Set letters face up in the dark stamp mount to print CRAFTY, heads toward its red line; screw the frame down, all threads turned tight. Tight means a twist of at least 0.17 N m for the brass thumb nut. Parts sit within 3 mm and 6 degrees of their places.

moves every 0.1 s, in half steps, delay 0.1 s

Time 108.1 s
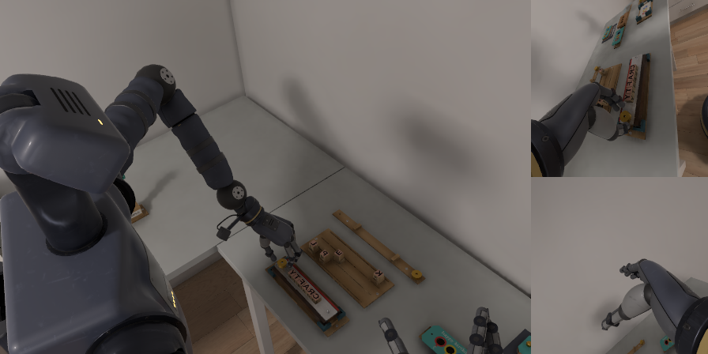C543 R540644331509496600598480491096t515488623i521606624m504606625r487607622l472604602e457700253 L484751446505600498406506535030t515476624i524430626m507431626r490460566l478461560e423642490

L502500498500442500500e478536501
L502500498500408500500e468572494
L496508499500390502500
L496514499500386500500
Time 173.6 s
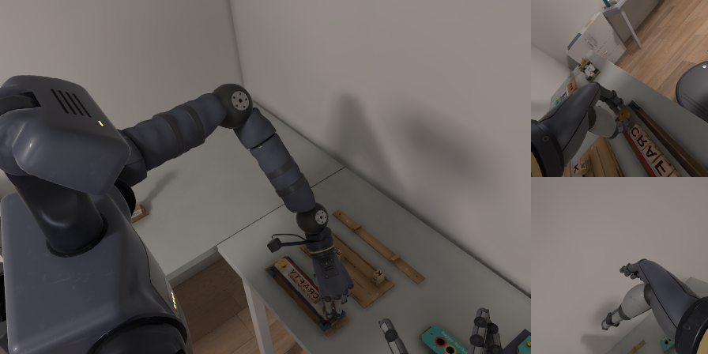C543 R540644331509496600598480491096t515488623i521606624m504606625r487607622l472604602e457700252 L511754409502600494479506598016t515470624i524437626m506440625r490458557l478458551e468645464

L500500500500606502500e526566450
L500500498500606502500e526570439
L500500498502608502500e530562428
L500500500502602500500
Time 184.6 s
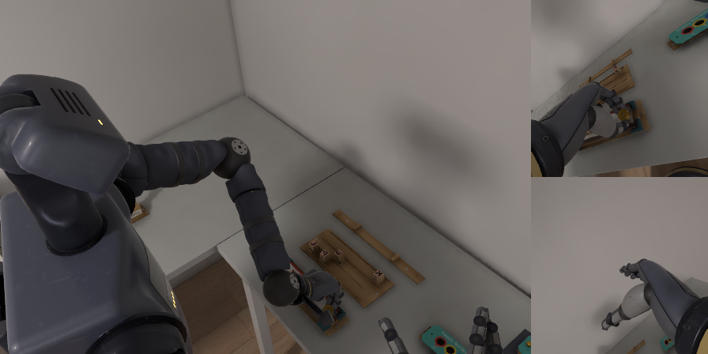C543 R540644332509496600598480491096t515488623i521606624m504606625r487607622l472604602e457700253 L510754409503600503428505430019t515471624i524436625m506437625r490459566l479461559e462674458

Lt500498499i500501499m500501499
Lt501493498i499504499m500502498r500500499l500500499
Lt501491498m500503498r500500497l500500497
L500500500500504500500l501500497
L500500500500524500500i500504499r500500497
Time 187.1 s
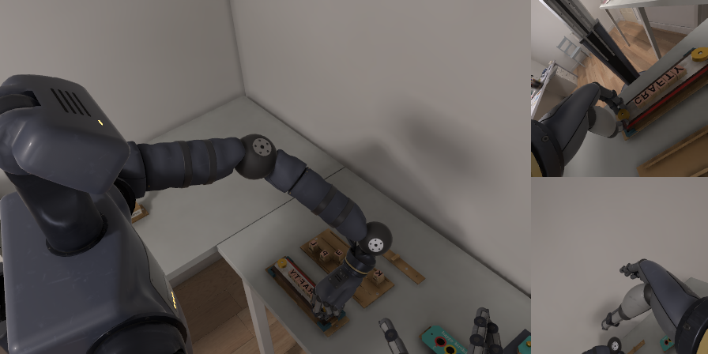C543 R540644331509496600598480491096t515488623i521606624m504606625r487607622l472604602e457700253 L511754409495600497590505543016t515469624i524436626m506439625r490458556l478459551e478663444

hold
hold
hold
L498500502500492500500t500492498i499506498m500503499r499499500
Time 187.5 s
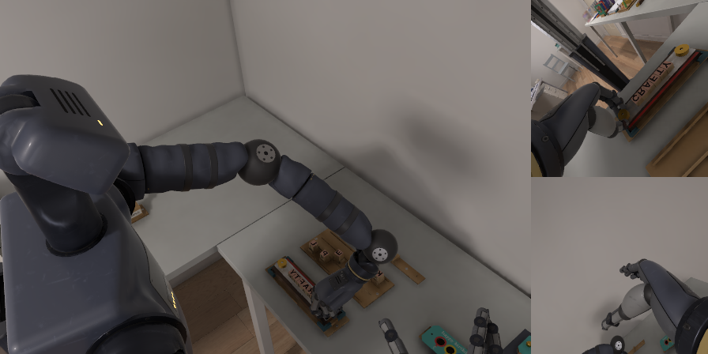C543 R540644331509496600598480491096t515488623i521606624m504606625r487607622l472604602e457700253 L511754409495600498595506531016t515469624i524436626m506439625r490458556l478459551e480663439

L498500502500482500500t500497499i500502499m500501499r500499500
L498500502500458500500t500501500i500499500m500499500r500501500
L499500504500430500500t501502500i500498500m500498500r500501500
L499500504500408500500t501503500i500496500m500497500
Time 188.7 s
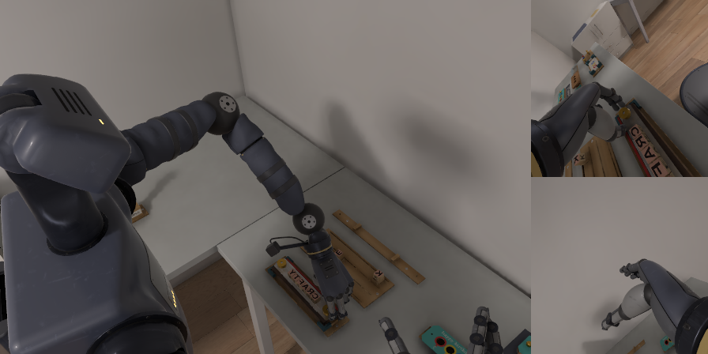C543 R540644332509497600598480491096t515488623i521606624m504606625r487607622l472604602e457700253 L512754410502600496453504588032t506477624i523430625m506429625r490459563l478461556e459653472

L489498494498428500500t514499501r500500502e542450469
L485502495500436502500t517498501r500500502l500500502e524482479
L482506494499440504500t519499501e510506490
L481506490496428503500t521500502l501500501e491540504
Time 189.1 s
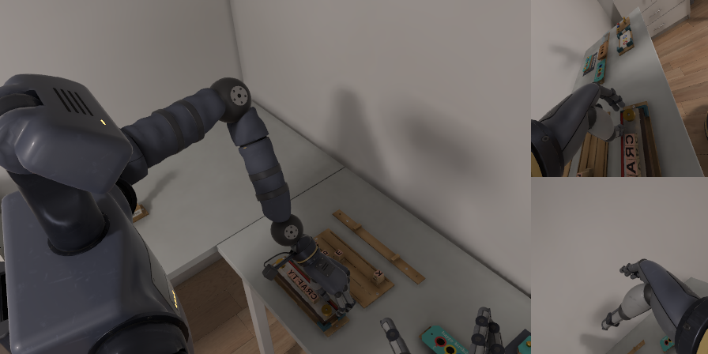C543 R540644332509497600598480491096t515488623i521606624m504606625r487607622l472604602e457700252 L513753411506600498416506554028t502474622i523430625m506430625r490459565l478461559e466642467

L482506483496406503500t522503502e472580514
L477508480496392503500t524505503e457624509
L485506489500386502500t517505501e468628486
L494502501500394502500t504502500e494598462
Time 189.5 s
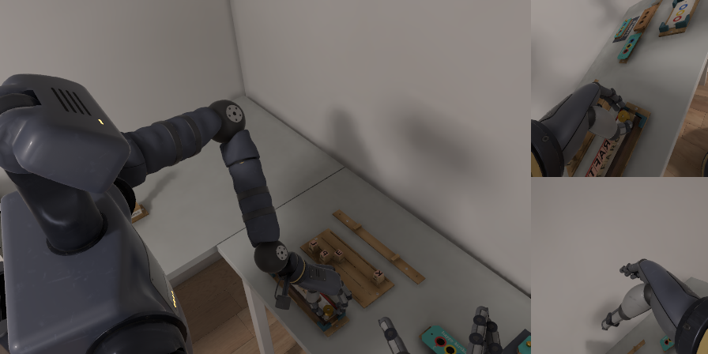C543 R540644332509497600598480491096t515488623i521606624m504606625r487607622l472604602e457700252 L511754409506600500400506500030t521475624i523430625m506430625r490459566l479461559e462656468

L498502500500408502500t493500500
L498502500500434500500t490500500
L496500499500464500500t491500500e509522476
L496500499502484500500
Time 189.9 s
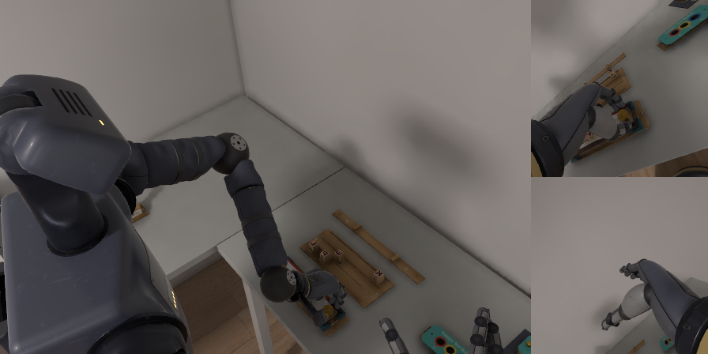C543 R540644331509496600598480491096t515488623i521606624m504606625r487607622l472604602e457700252 L510754409504600503423505437031t518476624i523430625m506430625r490459566l479461559e461673461

Lt498500500
hold
L500500502
hold
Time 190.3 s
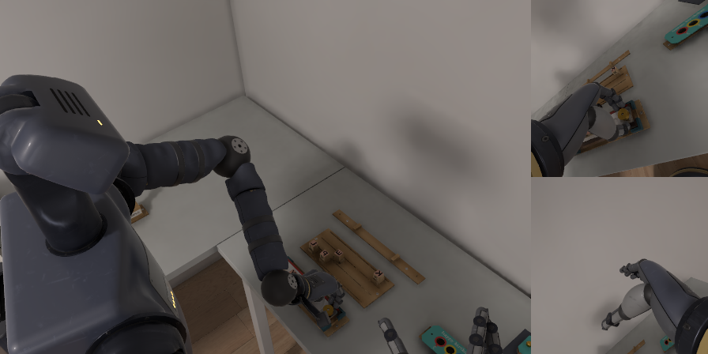C543 R540644331509496600598480491096t515488623i521606624m504606625r487607622l472604602e457700252 L510754409504600504425506434031t515476624i523430625m506430625r490459566l479461559e462674459

hold
Lt500495500i500505500m500505500
hold
Lt500495500i500505500m500505500
Lt500496500i500506500m500505500
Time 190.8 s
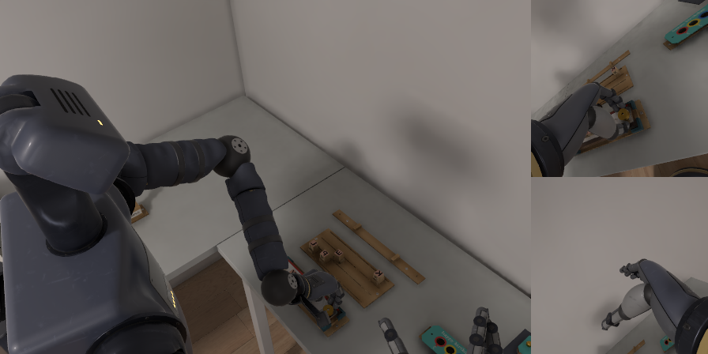C543 R539644331509496600598480491096t515488623i521606624m504606625r487607622l472604602e457700252 L510754409504600504425506434024t515473624i523434626m506434625r490459566l479461559e462674459

Lt500496500i500506500m500505500
Lt500501500i500500499m500505500
Lt500498499i500503499m500501500
Lt500493498i499505499m500502499r500500499l500500499
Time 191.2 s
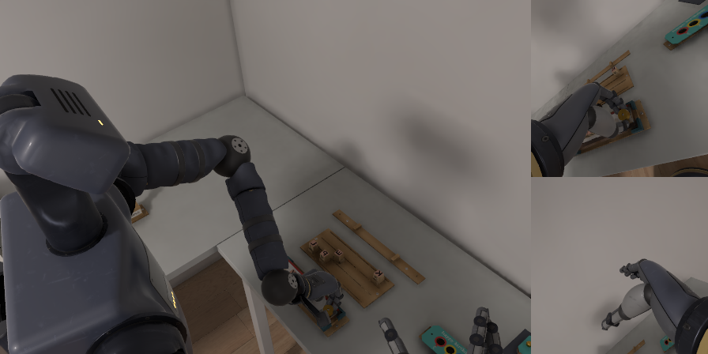C543 R540644331509496600598480491096t515488623i521606624m504606625r487607622l472604602e457700252 L510754409504600504425506434019t515471625i524436626m506438626r490459566l479461559e462674459

Lt501488497i499507499m500503498r500500497l500500497
Lt501491498
L500500500498506500500r500500497l501500497
L500500500498530500500r500500497l501499498
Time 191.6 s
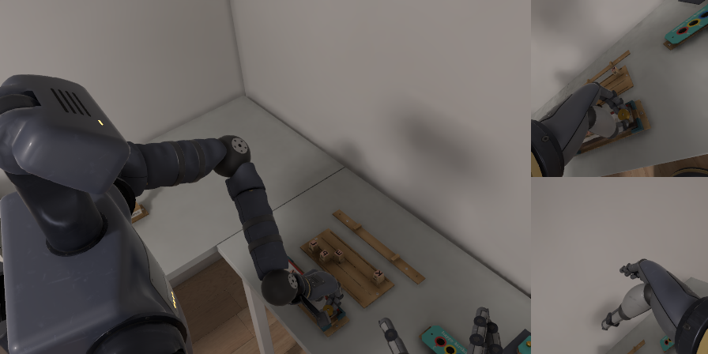C543 R540644331509496600598480491096t515488623i521606624m504606625r487607622l472604602e457700252 L510754409504600504425506434018t515470624i524437626m507438625r490459563l479461557e462674459

L500498500500558500500l501499498e489460537
L500498502500582500500r500500497l500500498
L502500502498598500500
L500500502498604500500t498490497r500499497l500500498e462446553
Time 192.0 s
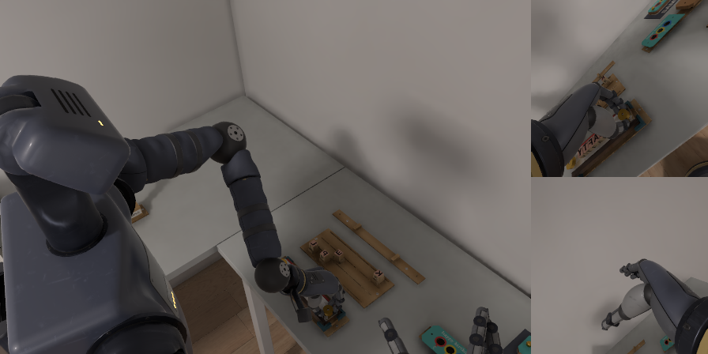C543 R540644332509496600598480491096t515488623i521606624m504606625r487607622l472604602e457700252 L510754409505600502406505467018t517471625i524437626m507439625r490459560l479460554e460667466

L501500504500606500500t495489497e468452542
L501500506500606498500t495488497i499506498m499505498l500499498
L504498507500606498500t494488497r499499498
L508498511500606498500l500499499
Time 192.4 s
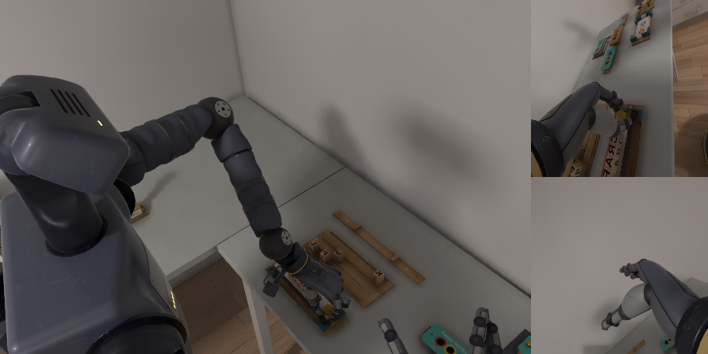C543 R539644331509496600598480491096t515488623i521606624m504606625r487607622l472604602e457700252 L510754408504600498406504533017t523470624i523439625m507436626r490459558l479460552e455655474

L511498512500606498500i500503499m500508497r499499499l500499499
L515500511500604498500r500499499e555474452
Re501504504 L516500509502604498500i500502500e540512457
L511502506502606500500e529544461
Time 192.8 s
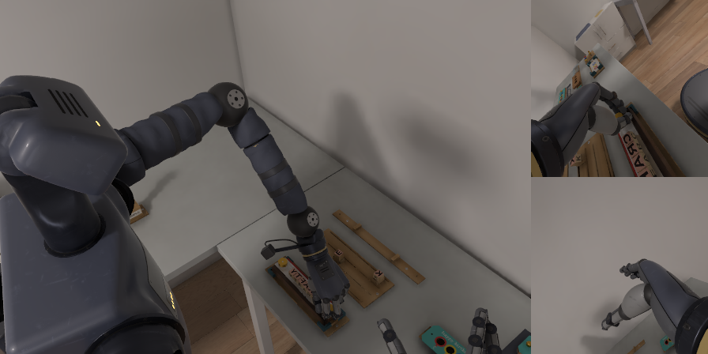C543 R539643331509496600598480491096t515488623i521606624m504606625r487607622l472604602e457700252 L509753408502600494466506594004t525461622i523444624m506439625r490458556l478458551e466645466

L511504506502606500500t491498500e522564459
L513504505502604498500t491497500m500505499e529566445
L513504501502604498500i500501500e535562431
L514504497500604498500t491497499i500502499m500506498e536552421
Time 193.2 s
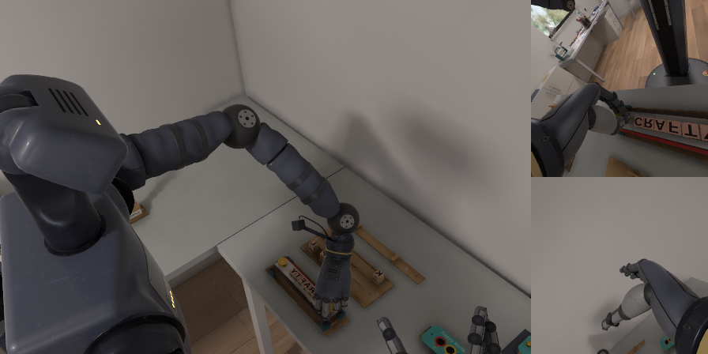C543 R539643332509496600598480491096t515488623i521606624m504606625r487607622l472604602e457700253 L509753409497600495542506591002t525459622i523445624m506440625r490457556l478458551e472656458

L513504495500602500500e539538412
L512502491502588500500e534518421
L510502490502566498500
L510502490500536498500
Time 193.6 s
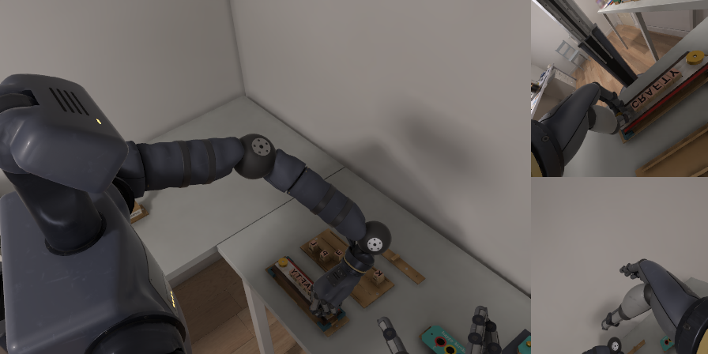C543 R539643332509497600598480491096t515488623i521606624m504606625r487607622l472604602e457700253 L510754410494600498592506540001t526459622i523445624m506440624r490457556l478458551e479663442

R502500498
L510500488500502498500
hold
L508500488500498498500t491498500
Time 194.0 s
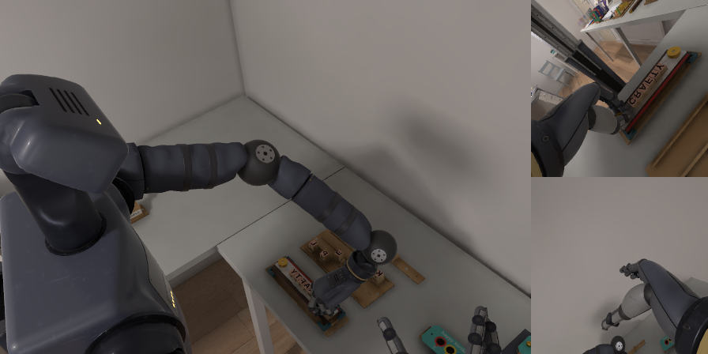C543 R539643332509497600598480491096t515488623i521606624m504606625r487607622l472604602e457700253 L510754410494600499597506524001t526459622i523445624m506440624r490457556l478458551e480663439

L508500488500492498500t493503501i500498501m500502500r500501502l500501501
L508500490498478498500t491512502i501490501m501495500r500501503l501502505
L506500491498452498500t491517502i501486501m501491500r500501506l501503506
L504502491500426498500t490516502i501487501m500492500r500501505l501501507
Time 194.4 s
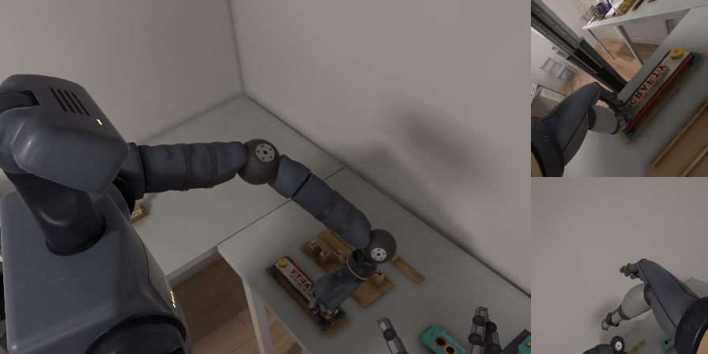C543 R539644332509497600598480491096t515488623i521606624m504606625r487607622l472604602e457700253 L510754410494600499595506530007t525462623i524442625m506437625r490458557l478460552e480663440

L503502495500414500500t491511500i500494500
R498500502 L500500500500414500500t496504500r500500502
L500500502500414498500t499500500m500500501r500500502
L500498500500420498500m500501500r500500502l500500501
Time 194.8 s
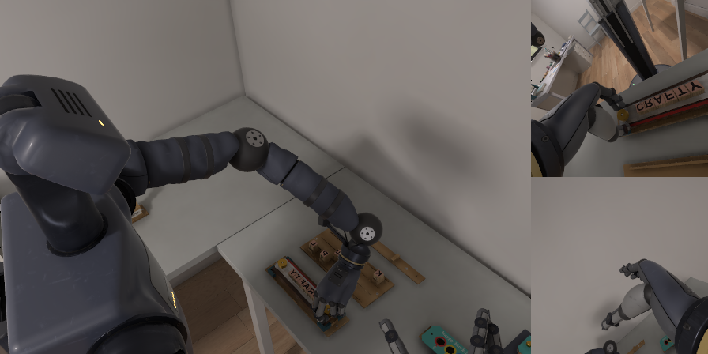C543 R540644331509496600598480491096t515488623i521606624m504606625r487607622l472604602e457700253 L511754409496600497564505577033t514478624i524430625m506430625r490459563l479461559e472663453

L502498500498446498500m500501500r500500502
L504500499498476498500
Lr500501501
L502502500500498500500r500501501
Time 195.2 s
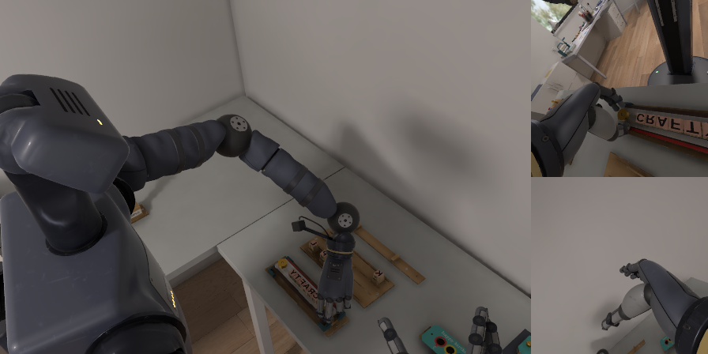C543 R539644332509496600598480491096t515488623i521606624m504606625r487607622l472604602e457700253 L511754409498600495528505596031t514477624i524430625m506430625r490459565l479461560e465662463

hold
hold
hold
Lt501499500m500501500
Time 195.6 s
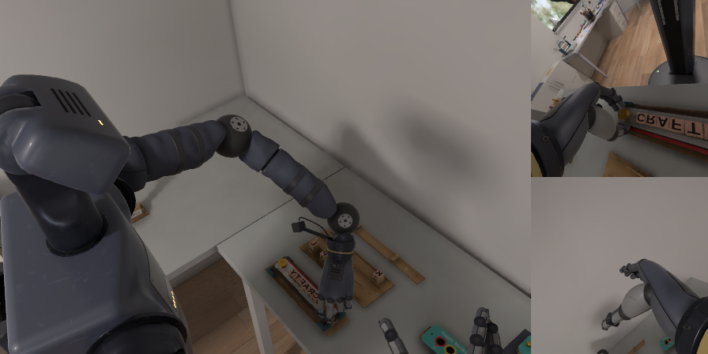C543 R540644331509496600598480491096t515488623i521606624m504606625r487607622l472604602e457700253 L511754409498600495528505596031t514477624i524430625m506430625r490460566l479461560e465663463

Lt501495500i500504501m500505500
Lm500505500
Lt500495500i500505500m500505500
Lt500496500i500507500m500505500
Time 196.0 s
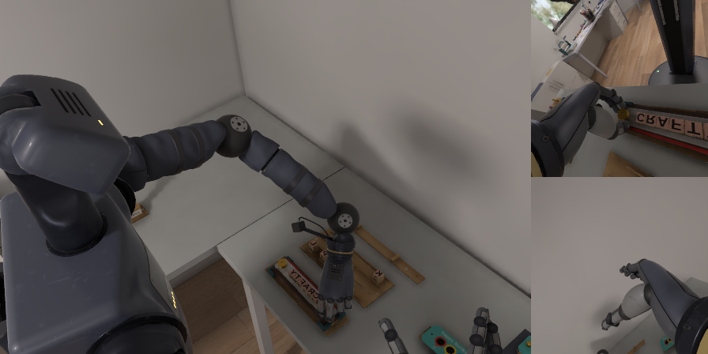C543 R540644331509496600598480491096t515488623i521606624m504606625r487607622l472604602e457700253 L511754409498600495528505596023t515473624i524433626m506435626r490460566l479461560e465663463

Lt500501500i500502500m500506500
L500500500t501496499i499503499m500502499
Lt502485496i498507497m500505497r500499498l500500498
Lt503474491i498512496m500509495r500500497l501500497
Lt504469488i498516495m499513494r500500497
Lt506471488i497516494r500500497l501499497
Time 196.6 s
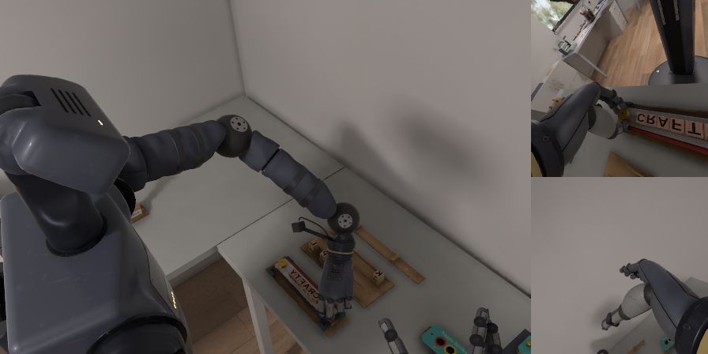C543 R540644331509496600598480491096t515488623i521606624m504606625r487607622l472604602e457700253 L511754409499600495528505596018t513470624i524436625m506438625r490459564l479461558e465663463

Lt508473489i496519493m500511495r500500497
Li496521493r500500497l500500498
L496498501500514500500r500500497l500500498
L496500501500536502500t508476490i496521492l500500498
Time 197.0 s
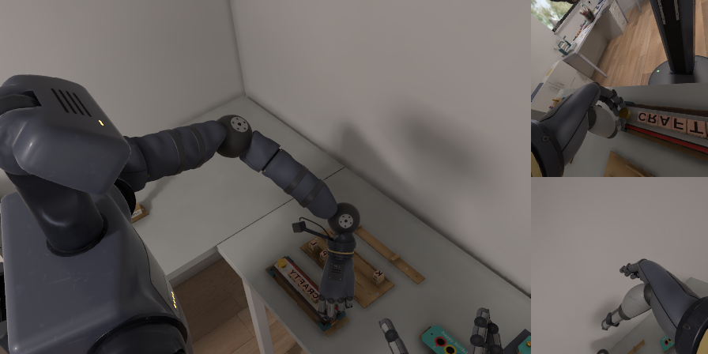C543 R540644331509496600598480491096t515488623i521606624m504606625r487607622l472604602e457700253 L512754409499600495528505596010t512465622i525435626m506443623r490460561l479460555e465663463

L494500501500550502500r500499497l500499498
L492500502500556500500
L493500504500556500500i496522491m499506497l500499498
L491500506500556502500r499499499
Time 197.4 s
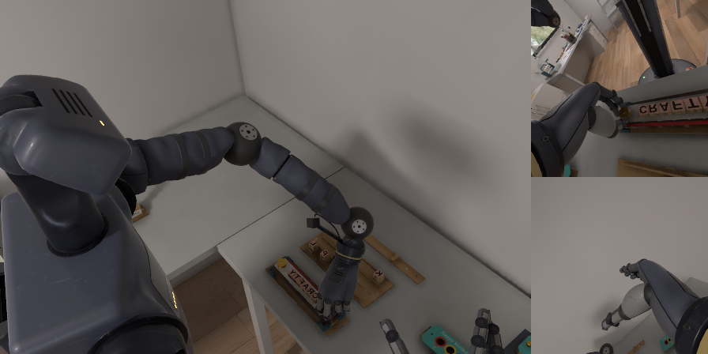C543 R540644331509496600598480491096t515488623i521606624m504606625r487607622l472604602e457700253 L512754409497600495556505583011t516465623i524435626m506445623r490459557l479459553e471664456

L491502506500556502500
L493502506500556502500e529496451
L493502508502556500500m501504498r500498499
L493500508502556500500
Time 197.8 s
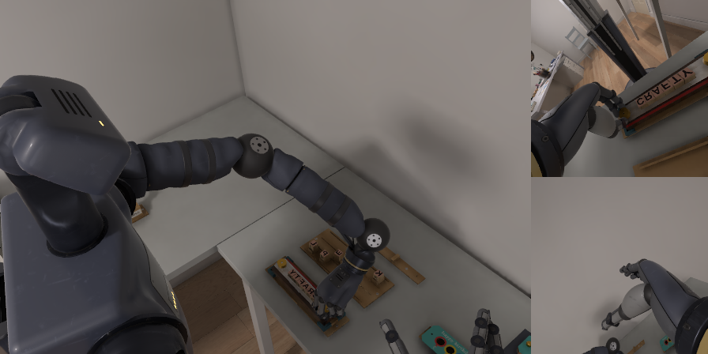C543 R540644331509496600598480491096t515488623i521606624m504606625r487607622l472604602e457700253 L511754408495600496584506554010t515466623i523435626m505445623r490458557l478459551e477664445

L494500509500542502500
L494500511500522502500
hold
Lt502474489m500502499
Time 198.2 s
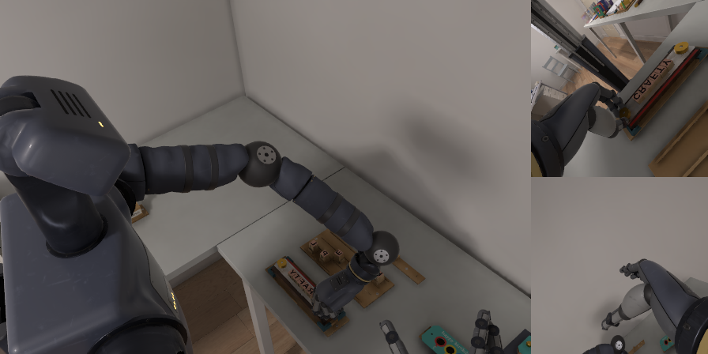C543 R540644331509496600598480491096t515488623i521606624m504606625r487607622l472604602e457700253 L511754408495600498596506528010t517466623i523435626m506446623r490457556l478459551e480664439

Lt502476490i498521492
L496500511502496502500t501488496i499511497m500501500
L496500509502490502500t501500500i499500500m501500500
L496500509502468500500t501502500i499498500m500498500
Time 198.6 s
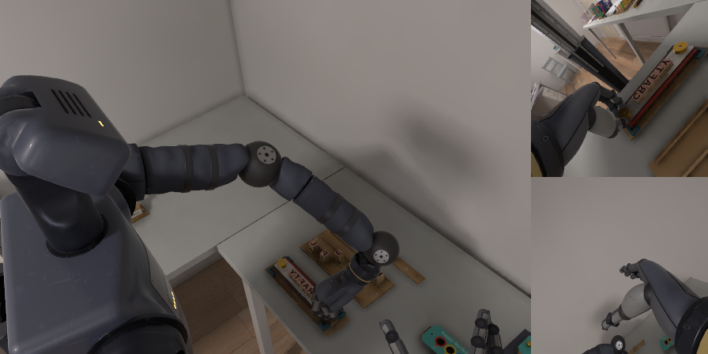C543 R540644331509496600598480491096t515488623i521606624m504606625r487607622l472604602e457700253 L511754408495600498596506529011t516466623i523435626m505445623r490457556l478459551e480664439

L496500509500440500500t501502500i500497500m500497500
L496500509500424500500t501503500i500496500m500496500
L495500507500418500500t501506500i500494499m500490500r500502502l500501502
L495500505500416500500t501507501i501498500m501488501r500503504l500501503
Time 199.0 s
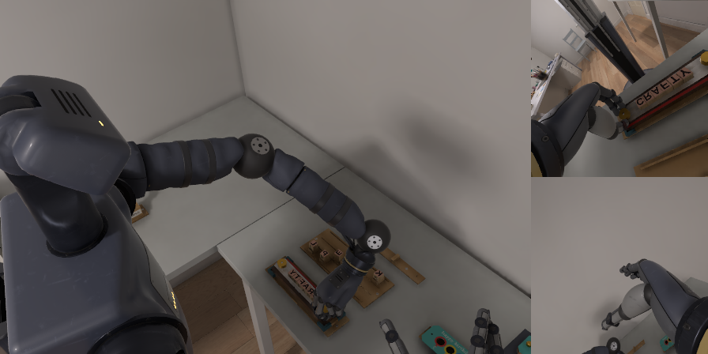C543 R540644331509496600598480491096t515488623i521606624m504606625r487607622l472604602e457700253 L511754409496600497579505562019t515470624i523431626m505441624r490457556l478459551e476664448

L496498503500416500500t500505501i501500500m501488502r500502507l501503504
L500498500498436500500t499502501i501502500m501494502l501501505
R500500498 L504498499498466500500t499500500m500500501r500500503
L504500499500486500500r500500502l500500503
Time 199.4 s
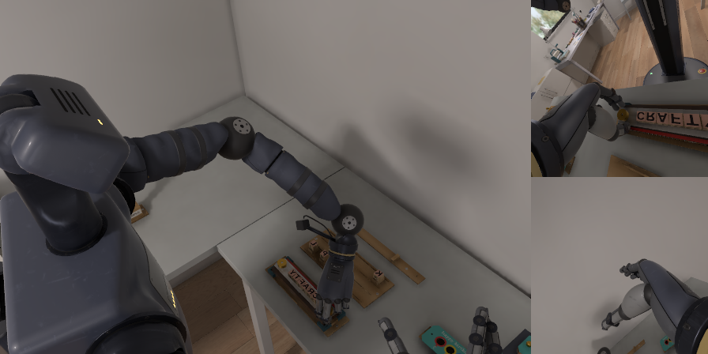C543 R539644332509496600598480491096t515488623i521606624m504606625r487607622l472604602e457700253 L511754409498600496533505594033t516477625i524429626m506428625r490459562l479461556e466663462

Lr500500502
R500500500 Lr500500502l500500502
L498500502r500500502
hold
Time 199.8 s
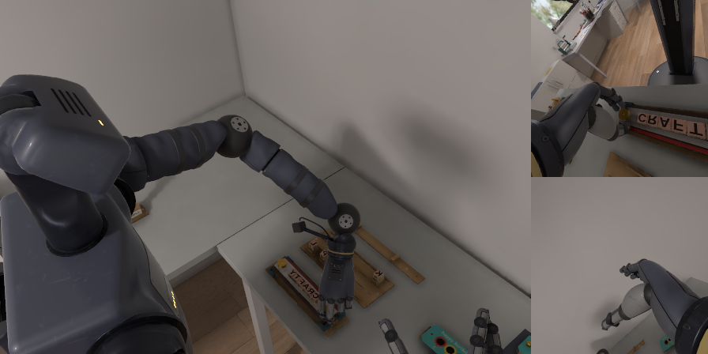C543 R540644331509496600598480491096t515488623i521606624m504606625r487607622l472604602e457700253 L511754409498600495527505596031t515476624i524430625m506430625r490459565l478461559e465663463

hold
Lt500495500i500505500m500505500
hold
Li500506500m500506500
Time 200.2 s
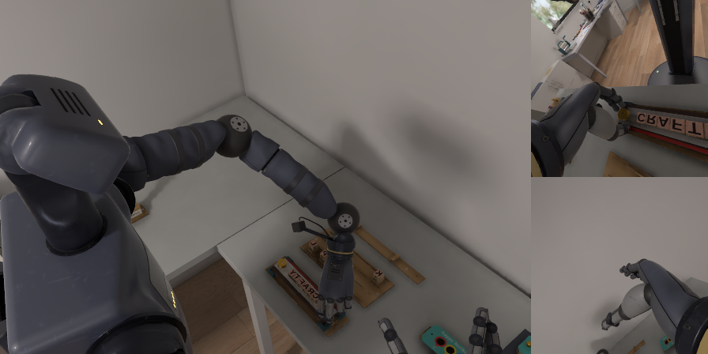C543 R539644331509496600598480491096t515488623i521606624m504606625r487607622l472604602e457700253 L511754409498600495528505596029t515475624i524431626m506431626r490459566l478461560e465663463

Lt500496500i500506500m500506500
L500500500t500501500i500501500m500506500
Lt500499499i499502499m500501499
Lt501491498i499506498m500503498r500500499l501500499
Lt502479494i498511497m500508496r500500497l501500497
